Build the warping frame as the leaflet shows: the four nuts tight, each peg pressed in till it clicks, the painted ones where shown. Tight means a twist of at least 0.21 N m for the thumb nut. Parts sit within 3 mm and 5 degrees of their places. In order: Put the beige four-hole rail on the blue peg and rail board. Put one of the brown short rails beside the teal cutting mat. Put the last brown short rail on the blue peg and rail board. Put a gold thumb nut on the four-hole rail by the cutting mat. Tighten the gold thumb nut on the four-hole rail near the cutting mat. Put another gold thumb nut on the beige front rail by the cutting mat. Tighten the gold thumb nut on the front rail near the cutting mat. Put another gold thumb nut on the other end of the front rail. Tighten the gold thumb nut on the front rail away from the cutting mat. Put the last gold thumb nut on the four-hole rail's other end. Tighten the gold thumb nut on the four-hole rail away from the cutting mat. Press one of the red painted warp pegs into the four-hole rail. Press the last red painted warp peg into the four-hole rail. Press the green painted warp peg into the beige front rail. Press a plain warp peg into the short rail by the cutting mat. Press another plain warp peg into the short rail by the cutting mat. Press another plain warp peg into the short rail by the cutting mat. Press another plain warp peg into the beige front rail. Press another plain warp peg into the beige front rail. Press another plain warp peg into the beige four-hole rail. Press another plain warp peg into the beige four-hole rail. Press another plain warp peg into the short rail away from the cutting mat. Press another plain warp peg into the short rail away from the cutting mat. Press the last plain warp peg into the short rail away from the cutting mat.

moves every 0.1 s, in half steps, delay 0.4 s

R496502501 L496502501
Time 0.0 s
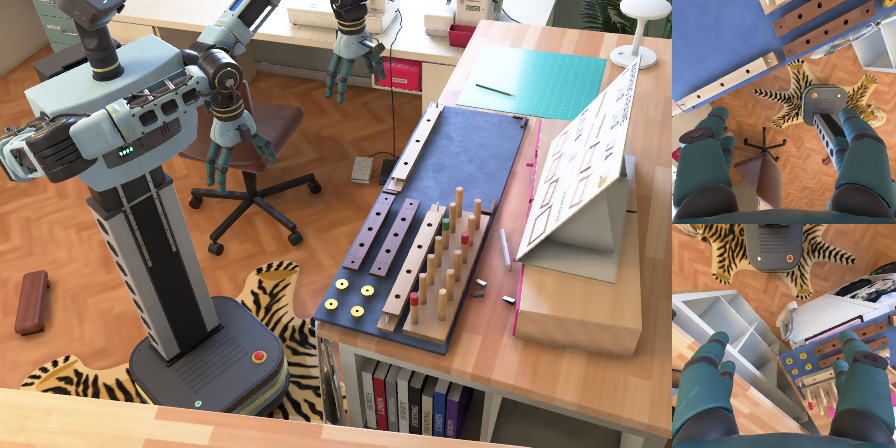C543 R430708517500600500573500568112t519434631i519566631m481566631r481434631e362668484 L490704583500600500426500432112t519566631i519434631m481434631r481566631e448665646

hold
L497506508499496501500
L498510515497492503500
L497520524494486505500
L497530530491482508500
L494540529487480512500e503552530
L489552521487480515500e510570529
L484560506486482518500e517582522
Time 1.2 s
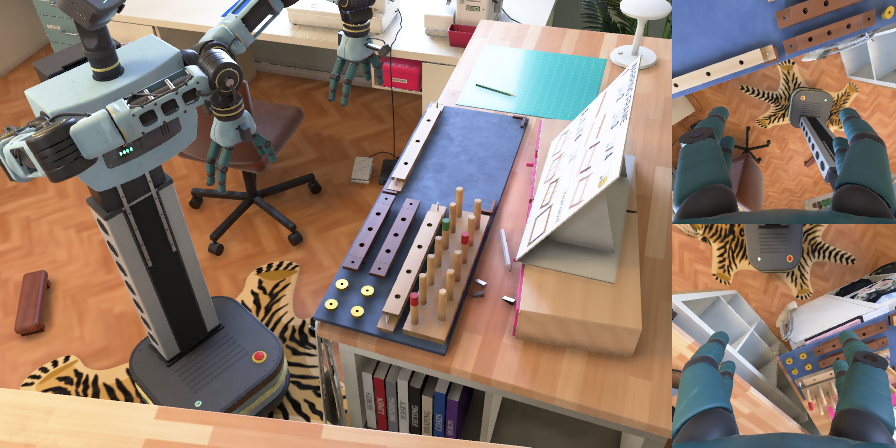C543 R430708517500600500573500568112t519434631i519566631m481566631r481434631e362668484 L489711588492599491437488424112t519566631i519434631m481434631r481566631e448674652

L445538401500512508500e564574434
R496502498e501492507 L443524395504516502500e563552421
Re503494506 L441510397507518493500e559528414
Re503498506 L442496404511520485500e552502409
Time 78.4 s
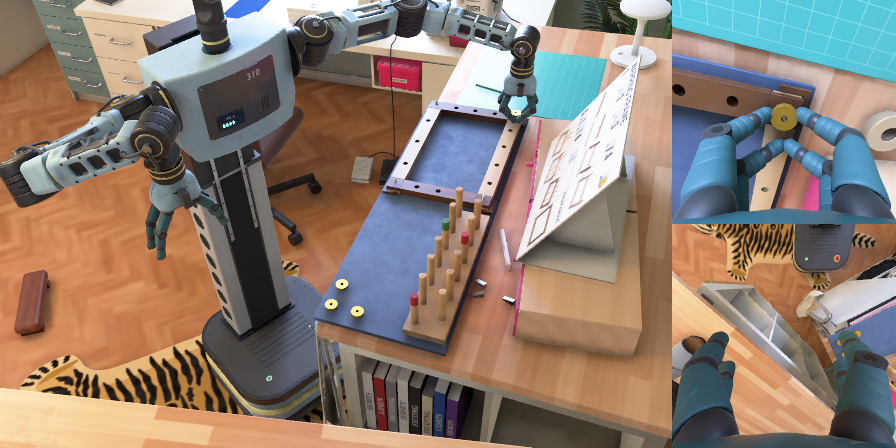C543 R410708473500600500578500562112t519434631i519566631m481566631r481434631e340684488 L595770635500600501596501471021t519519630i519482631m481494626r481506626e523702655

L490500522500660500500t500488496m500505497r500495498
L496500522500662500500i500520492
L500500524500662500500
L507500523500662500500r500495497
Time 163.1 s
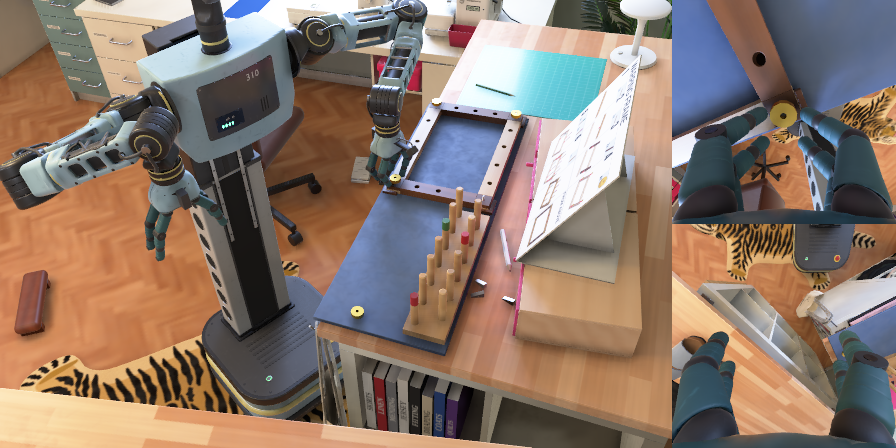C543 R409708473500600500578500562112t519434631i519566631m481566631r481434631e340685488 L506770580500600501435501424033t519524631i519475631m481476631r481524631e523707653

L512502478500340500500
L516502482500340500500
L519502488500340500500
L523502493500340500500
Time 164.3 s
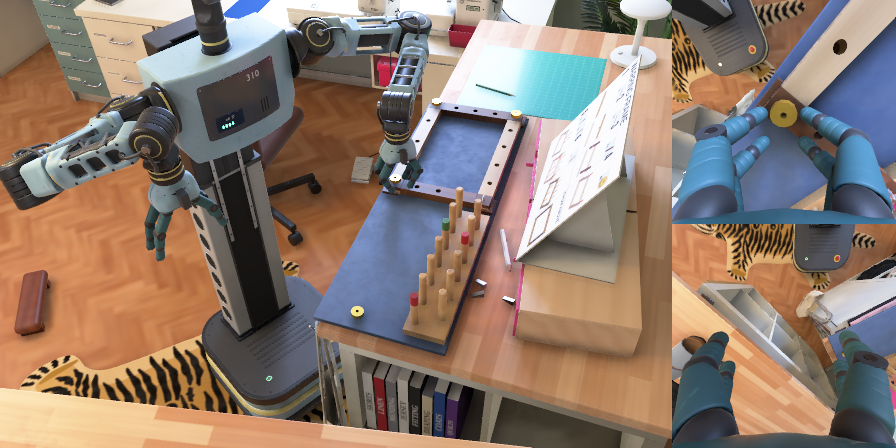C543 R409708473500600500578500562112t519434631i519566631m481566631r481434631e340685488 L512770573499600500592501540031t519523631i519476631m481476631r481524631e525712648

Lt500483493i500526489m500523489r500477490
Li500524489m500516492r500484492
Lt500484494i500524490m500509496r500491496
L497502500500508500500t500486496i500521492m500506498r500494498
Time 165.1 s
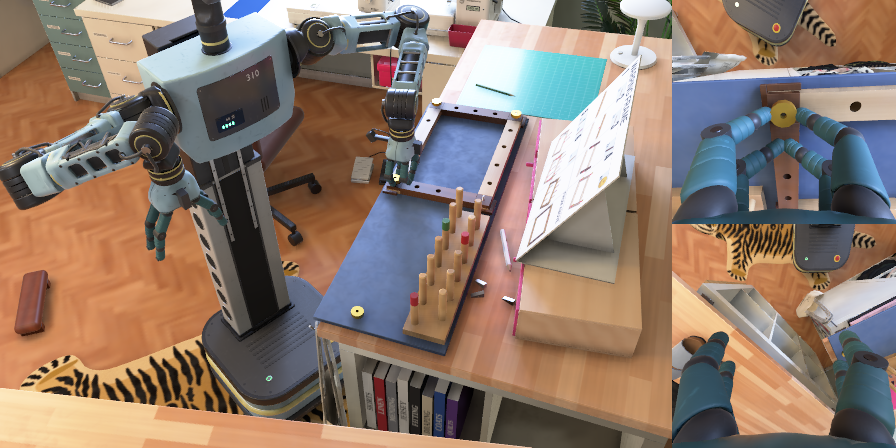C543 R409708473500600500578500562112t519434631i519566631m481566631r481434631e340685488 L514770575499600500543501590021t519518630i519481631m481495626r481506626e524710651

L475502490499656499500t500492498i500512496m500498501r500502501
L473502497500660500500t500494498i500510497m500497501r500503501
L472502502500660500500t500495499i500508498m500495502r500505502
L474502507500660500500t500496499i500506499m500495502r500506502
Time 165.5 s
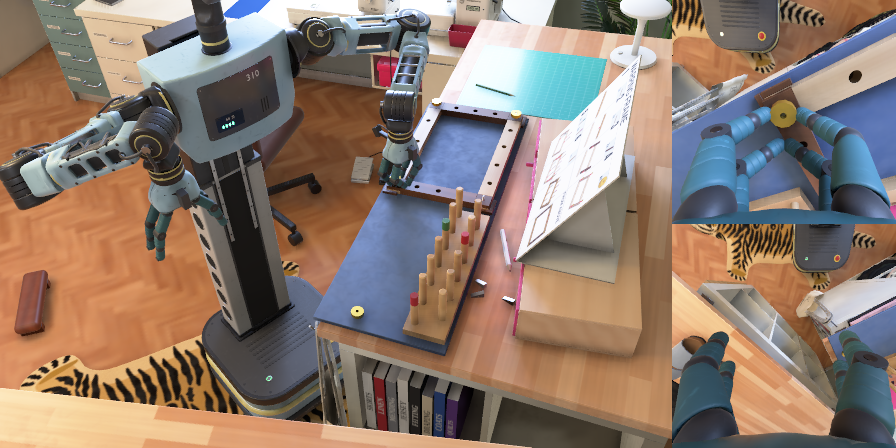C543 R409708473500600500578500562112t519434631i519566631m481566631r481434631e340685488 L513770573499600500582501557022t519518631i519480631m481494627r481507627e524712649

L477502513500660500500t500496499i500505499m500495502
L479502519500660500500t500497499i500505499m500496501r500504501
L482502522500660500500i500505499m500496501r500503501
L488504525500660500500m500498500r500502500
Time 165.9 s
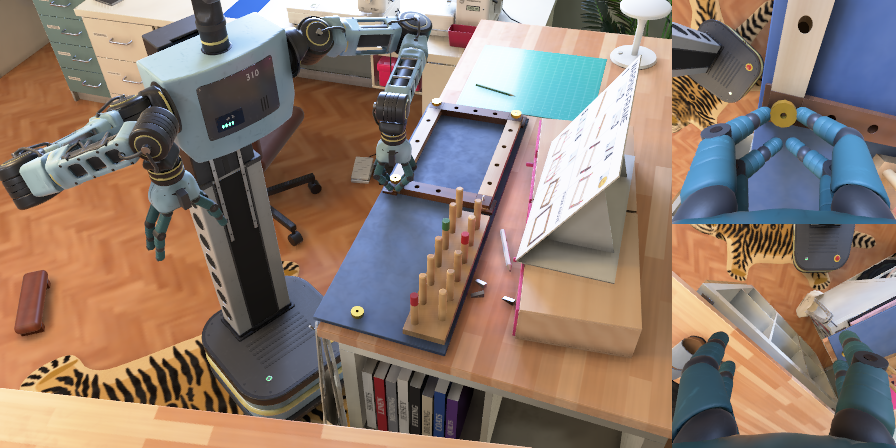C543 R409708473500600500578500562112t519434631i519566631m481566631r481434631e340685488 L508770572499600500596501472023t519519631i519480631m481490629r481511629e525713647

L493502528500660500500t500494498i500509497m500502499r500498499
L499502528500660500500t500492498i500512496m500506498r500494498
L506502527500660500500t500491497i500515495m500509497r500491497
L512502525500660500500t500490497i500516495m500508497r500492497
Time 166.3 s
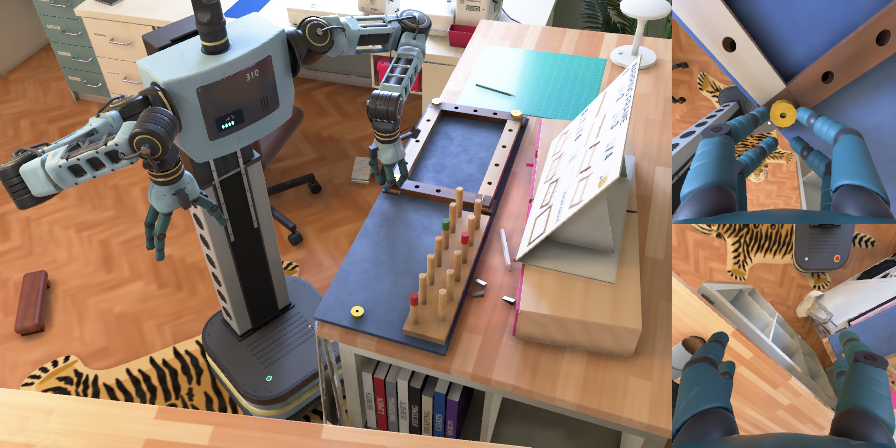C543 R409708473500600500578500562112t519434631i519566631m481566631r481434631e340685488 L505770575500600501539501408024t519519631i519479632m481485630r481515630e525712648

L515502522500660500500t500491497i500514495m500504498r500496498
L519502518500660500500t500493498i500511497m500498501r500502501
L522502512500660500500t500495499i500508498m500495502r500505502
L525502507500662500500t500496499i500507498m500494502r500506502
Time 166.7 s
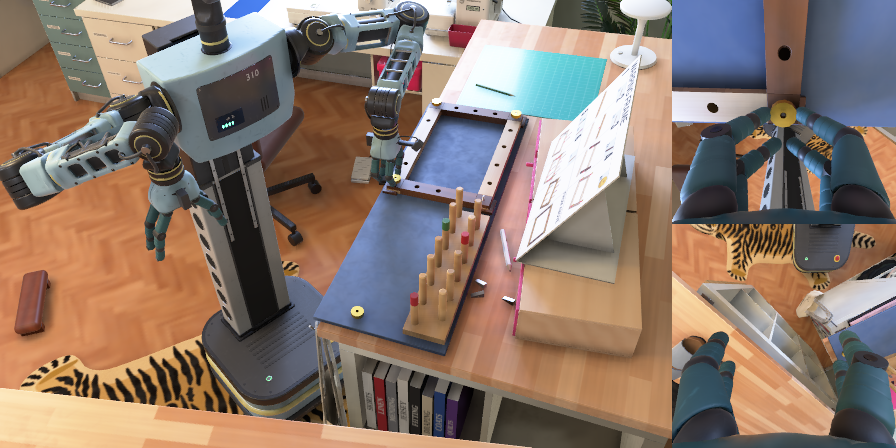C543 R409708473500600500578500562112t519434631i519566631m481566631r481434631e340685488 L505770579501600501453501412023t519519631i519480631m481491628r481509628e524708652

L525502501500662500500t500497499i500506498m500495502r500506502
L526502496500660500500i500505498m500496501
L523504490500660500500i500506498m500498501
L519504485500660500500t499493498i500510497m500503499r500497499
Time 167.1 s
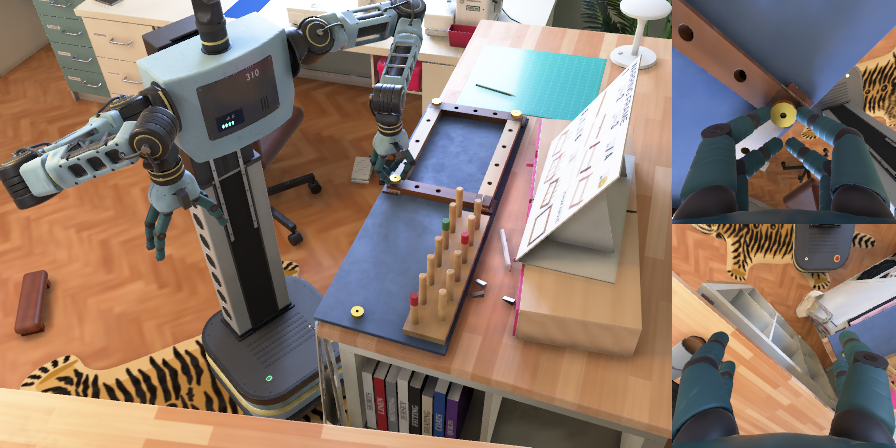C543 R409708473500600500578500562112t519434631i519566631m481566631r481434631e340685488 L508770582501600500402501481023t519519631i519480632m481490628r481510629e522704655

L515502481500660500500t499490497i500514495m500508497r500492497
L511502479500652500500t500492497i500512496m500507497r500493497
L506502483500614500500t500498499i500504499m500499500r500501500
L502502493499560499500t501502500i500499500m500493502r500507502
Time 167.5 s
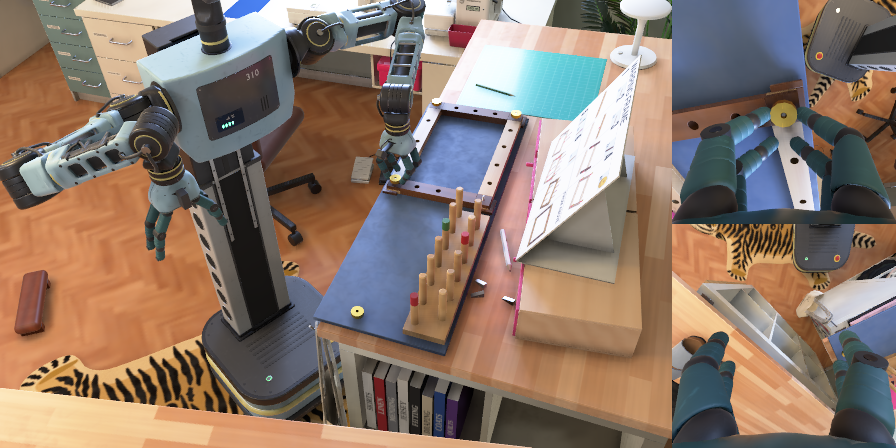C543 R409708473500600500578500562112t519434631i519566631m481566631r481434631e340685488 L513770581500600500424500565024t519519631i519480631m481486630r481515630e522704656

L498502504499480499500t500504500i500496500m500491502r500509502
L494502517500414500500t500505500i500494500m500491502r500509502
L489502521500368500500t500505500m500490501r500509501
L485502522500350500500t500502500i500499500m500492501r500507501
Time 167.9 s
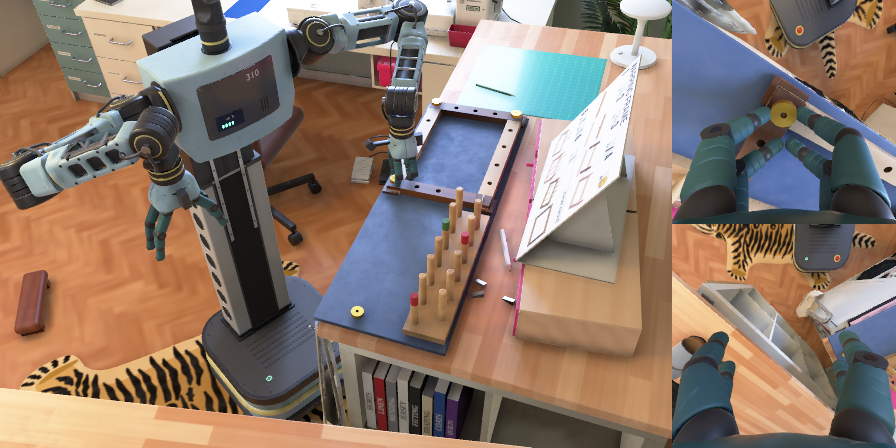C543 R409708473500600500578500562112t519434631i519566631m481566631r481434631e340685488 L514770578499600500489500599024t519520631i519480631m481491628r481510628e523706653

L479502519500342500500m500494501r500505501
L477502516500340500500
L474502510500340500500
L474502504500340500500
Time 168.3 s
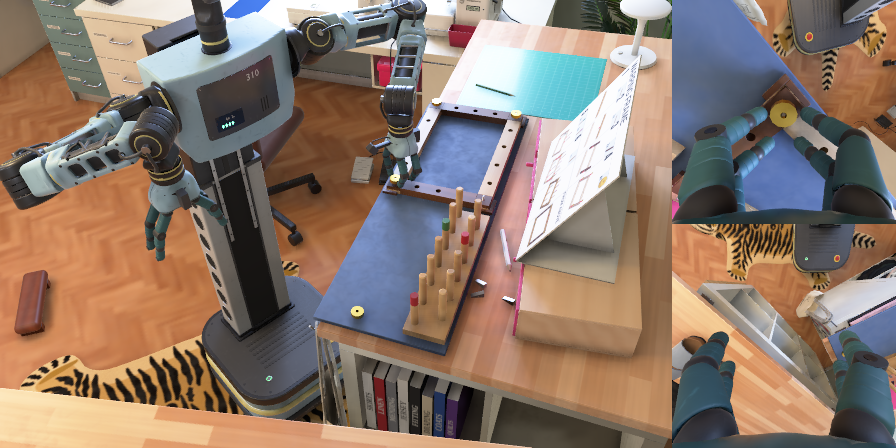C543 R409708473500600500578500562112t519434631i519566631m481566631r481434631e340685488 L514770580500600500448500585035t519525631i519474631m481480630r481520630e523705654

L473502497500340500500
L473502492500338500500e509506486
L477502486500338500500
L481502482500338500500
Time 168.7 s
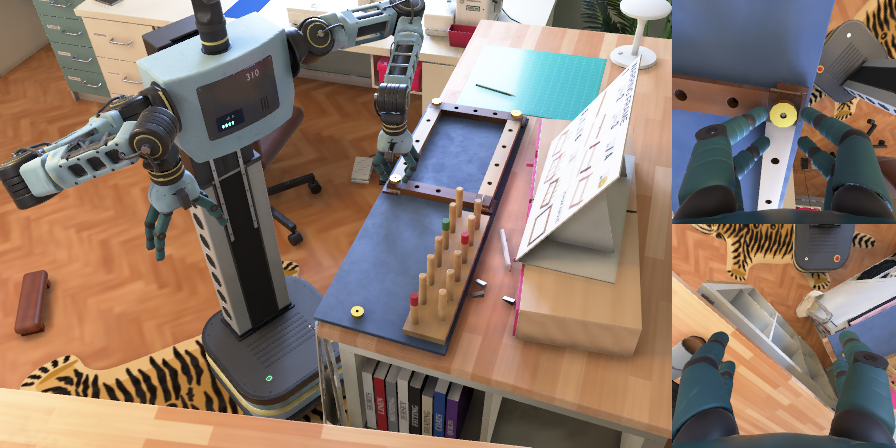C543 R409708473500600500578500562112t519434631i519566631m481566631r481434631e340685488 L510770582501600500401501514034t519525631i519475631m481476631r481524631e522704656

L485502481500340500500
L490502477500340500500
L495502477500340500500
L503502476500338500500
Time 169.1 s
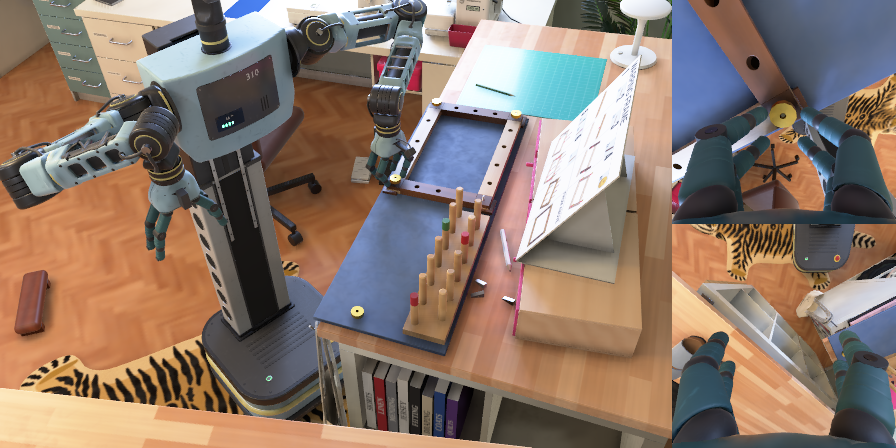C543 R409708473500600500578500562112t519434631i519566631m481566631r481434631e340685488 L507770580500600500420501440034t519525631i519475631m481476631r481524631e523706654

L508502476500338500500
L512502478500340500500
L516502482499340499500
L519502488500340500500
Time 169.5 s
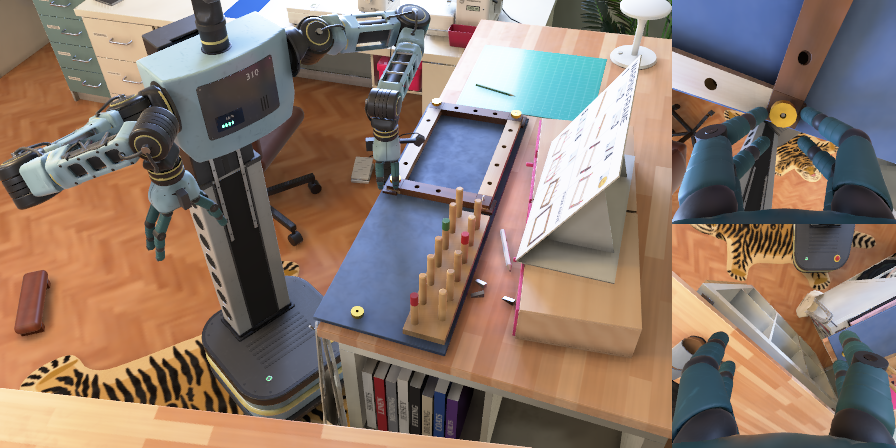C543 R409708473500600500578500562112t519434631i519566631m481566631r481434631e340685488 L505770576500600501508501400034t519525631i519475631m481476631r481524631e524709650

L523502493500340500500
L524502500500340500500
L525502504500338500500
L524502511500338500500t500495500i500505500m500505500r500495500
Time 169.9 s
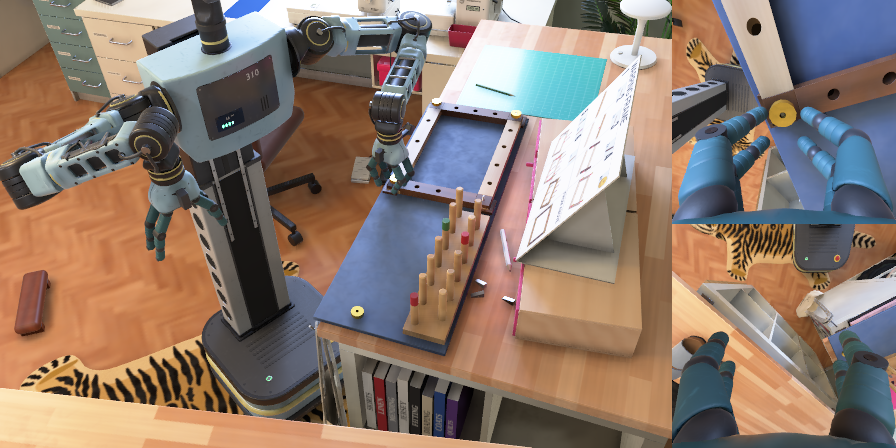C543 R409708473500600500578500562112t519434631i519566631m481566631r481434631e340685488 L507770573499600500583501444034t519525631i519475631m481476631r481524631e525713647

L522504515500340500500
L518502519500348500500t500495500i500505500r500495500
L511502515500390500500t500499499i500503499r500497499
L505502509500436500500t500493497i500512496m500511496r500489496
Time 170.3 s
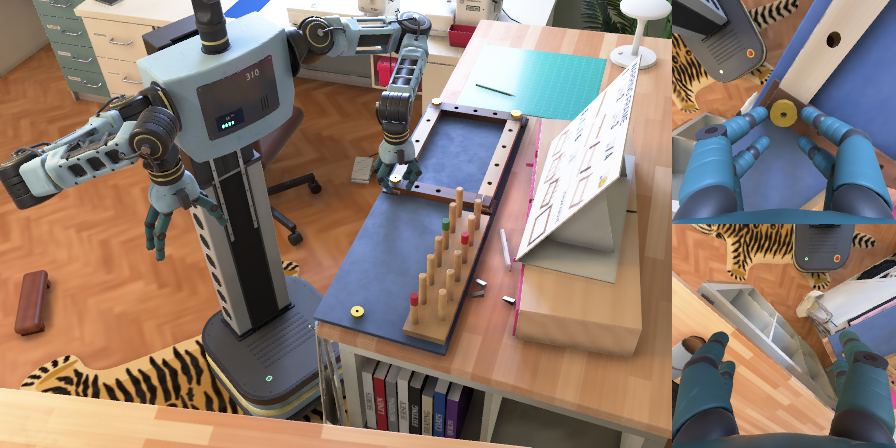C543 R409708473500600500578500562112t519434631i519566631m481566631r481434631e340685488 L511770572499600500596501529033t519525631i519475631m481476631r481524631e525713647

Lt500487495i500522491m500519492r500480492
L500502503t500484494i500525489m500522490r500478490
Lm500515493r500485493
Lt500483494i500526489m500511495r500489495
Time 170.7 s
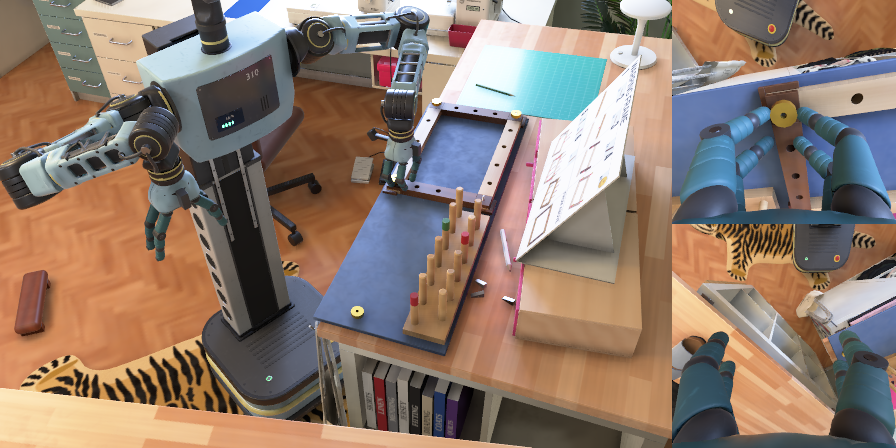C543 R409708473500600500578500562112t519434631i519566631m481566631r481434631e340685488 L514770575499600499550501587026t519521631i519479631m481481631r481518631e524711650

L499502501500508500500
L495502494500550500500e506496492
L488502490500598500500
L482500486500634500500t500490497i500519493m500504499r500497498
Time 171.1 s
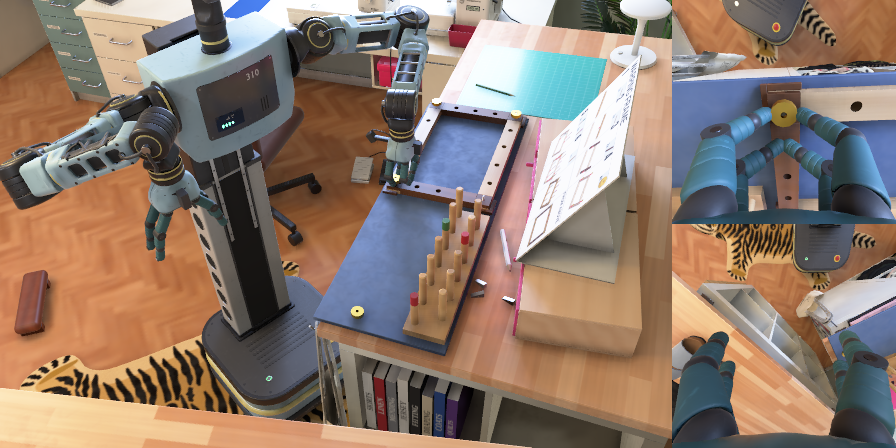C543 R409708473500600500578500562112t519434631i519566631m481566631r481434631e340685488 L514770575499600500543501590022t519519630i519481631m481494626r481505626e524710651

L478502488500652500500t500489497m500505498r500496498
L473502492500658500500t500488496i500521492m500506497r500494497
L473502497500660500500t500487495i500522491m500507496
L473502503500660500500t500488496i500520492m500506497r500494497
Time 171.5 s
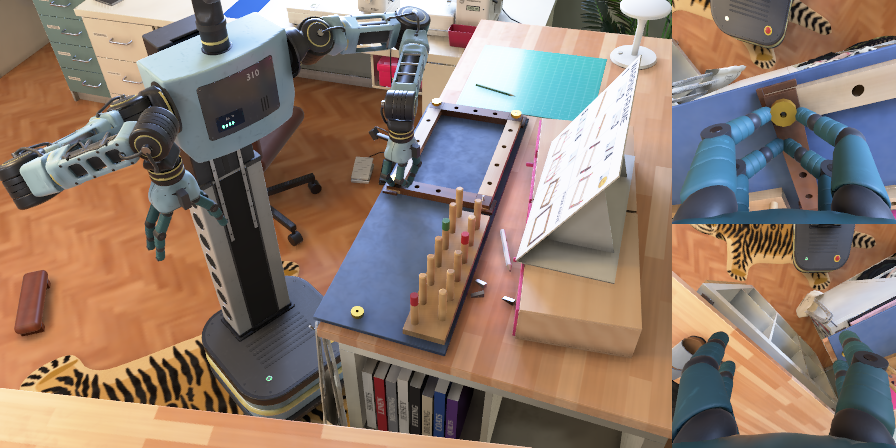C543 R409708473500600500578500562112t519434631i519566631m481566631r481434631e340685488 L513770574499600500569501573022t519518630i519480631m481494626r481505626e524711650

L474502510500660500500t500489496i500519493m500504498r500496498
L475502514499660499500
L479502519499660499500t500490497i500518494m500503499
L485502522500660500500
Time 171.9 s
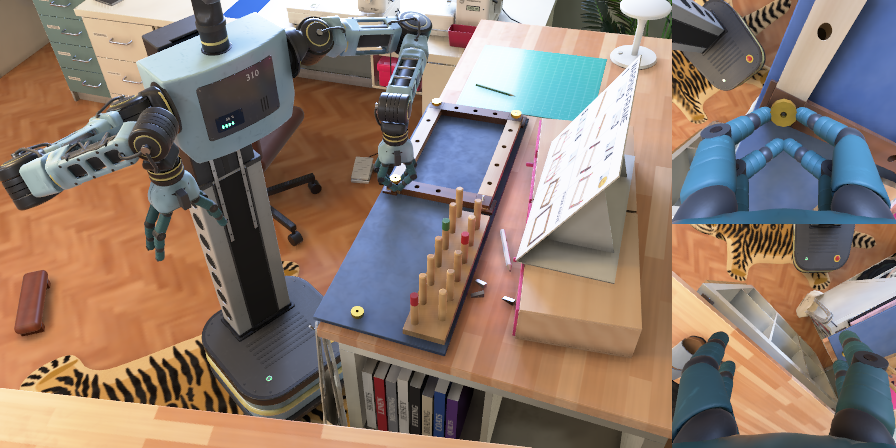C543 R409708473500600500578500562112t519434631i519566631m481566631r481434631e340685488 L510770572499600500600501505022t519518630i519480631m481494627r481506627e525713647

L490502525500660500500
L496502528500660500500r500497499
L502502528500660500500
L506502527500660500500t500491497i500517494m500502499r500498499
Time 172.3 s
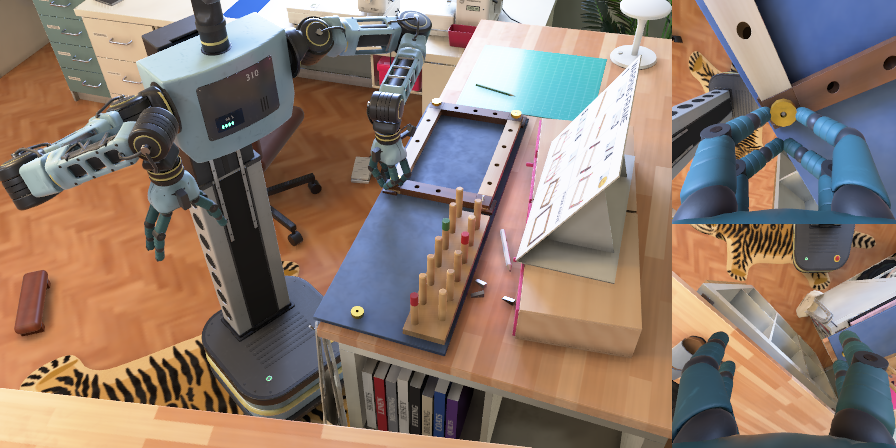C543 R409708473500600500578500562112t519434631i519566631m481566631r481434631e340685488 L506770574500600500558500419022t519518630i519480631m481493627r481506627e525712647

L512502525500660500500i500516494r500499499
L516502521500660500500t500492498i500515495m500501500r500499500
L520502517500660500500
L524502511500660500500
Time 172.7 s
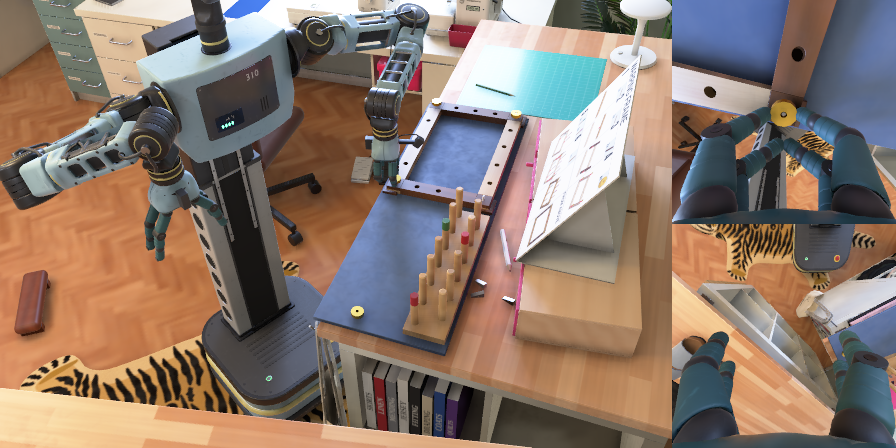C543 R409708473500600500578500562112t519434631i519566631m481566631r481434631e340685488 L505770578500600501484501401022t519519631i519480631m481493627r481506627e524709651

L524502505500662500500
L524502500500662500500t500493498i500513496m500499500r500500499
L524502494500660500500t500494498i500512496m500498500r500502500
L522502488500660500500i500510497m500497501r500503501
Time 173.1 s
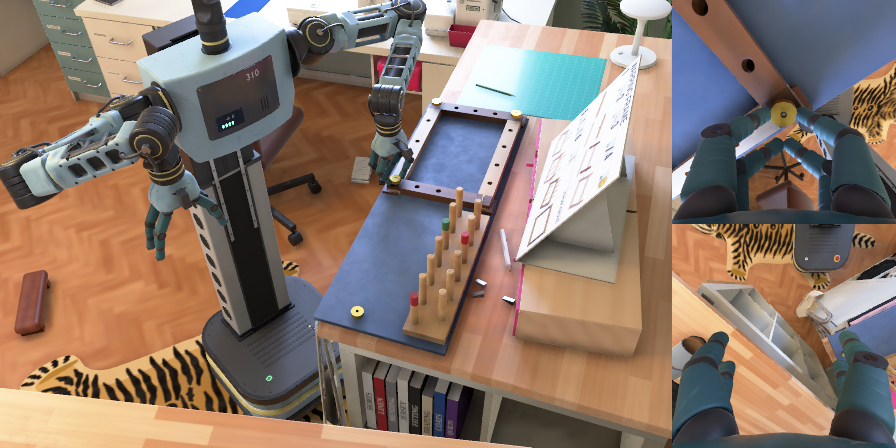C543 R409708473500600500578500562112t519434631i519566631m481566631r481434631e340685488 L508770581501600500408501460023t519519631i519480631m481493627r481507627e523705655

L518502484500660500500i500511496m500498501r500502501
L514502482500660500500t500491497i500515495m500503499r500497499
L508502479500654500500t500493498i500513496
L504502483499614499500t500498500i500504499m500501500r500499500
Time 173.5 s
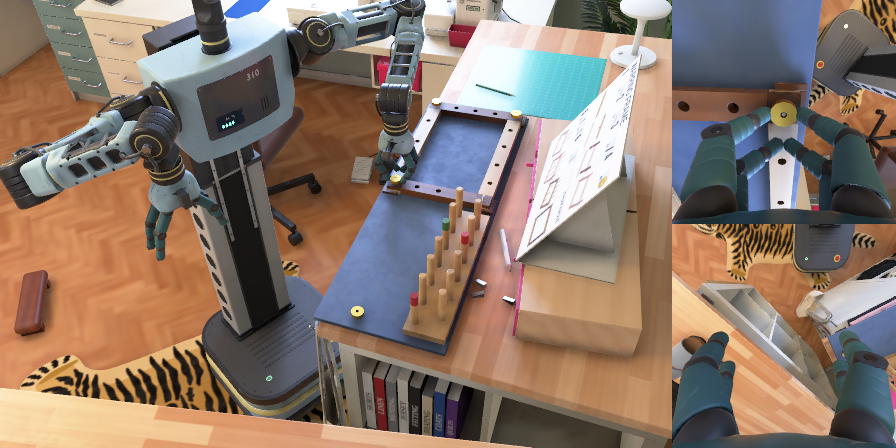C543 R409708473500600500578500562112t519434631i519566631m481566631r481434631e340685488 L512770581500600500411500546023t519519631i519480631m481491628r481508627e522704656

L500502492499560499500t500502500i500499500m500497500r500503500
L497502506500480500500t500503500i500497500m500495501r500505501
L494502517500414500500t500505500i500495500m500493501r500507501
L490502522500370500500
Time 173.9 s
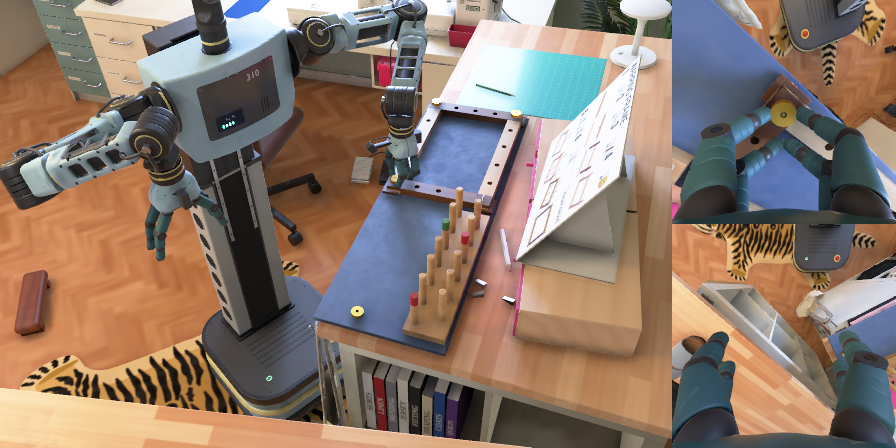C543 R409708473500600500578500562112t519434631i519566631m481566631r481434631e340685488 L514770578500600500478500597023t519519631i519480631m481492627r481507627e523706654

L485502522500352500500t500502500i500498500m500493501r500508501
L481502518500346500500m500492502r500508502
L478502515500342500500m500492502r500508502
L476502509500342500500r500506502
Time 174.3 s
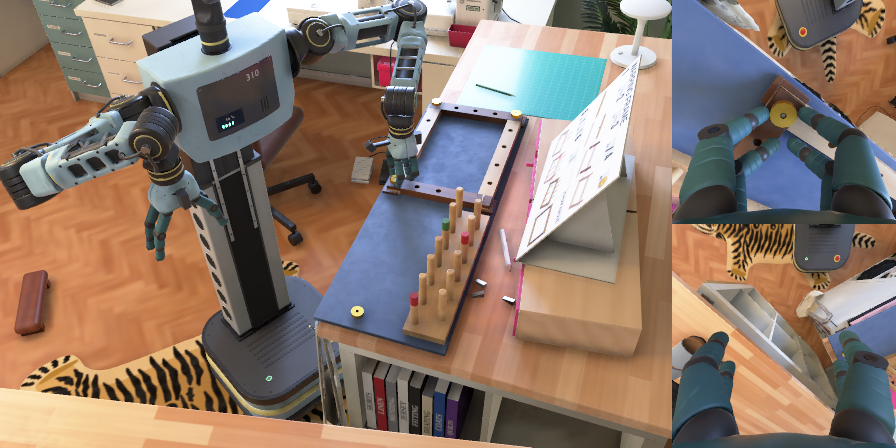C543 R409708473500600500578500562112t519434631i519566631m481566631r481434631e340685488 L514770579500600500467500594031t519523631i519476631m481487628r481512628e523706654

L474502504500342500500m500496501r500504501
L473502500500342500500r500503501
L475502493500340500500e509504489
L476504489500340500500
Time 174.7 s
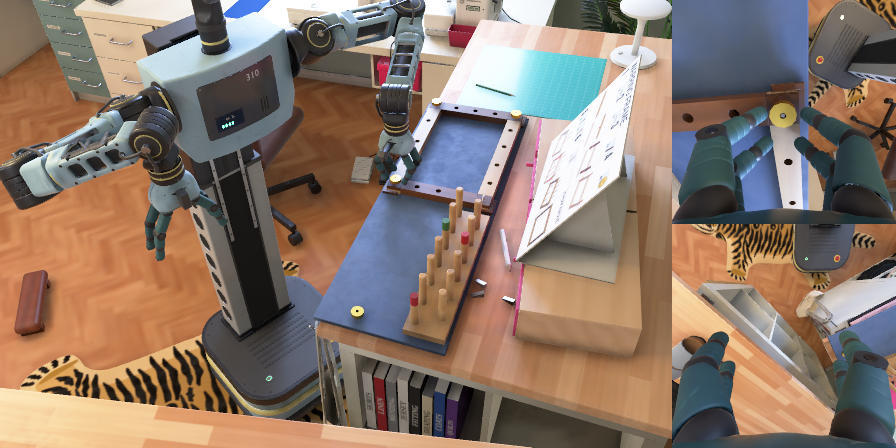C543 R409708473500600500578500562112t519434631i519566631m481566631r481434631e340685488 L511770581500600500407500537034t519524631i519475631m481479630r481521630e522704656

L480502483500340500500
L484502479500342500500
L490502477500342500500
L494502476500342500500
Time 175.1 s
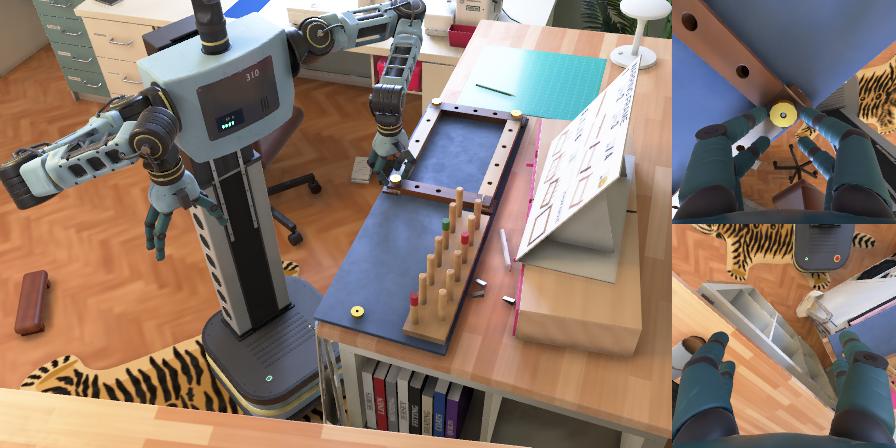C543 R409708473500600500578500562112t519434631i519566631m481566631r481434631e340685488 L507770581500600500412500452034t519524631i519475631m481476631r481524631e522705655

L500502476500342500500
L507502478500342500500
L512502478500340500500
L516502482500340500500
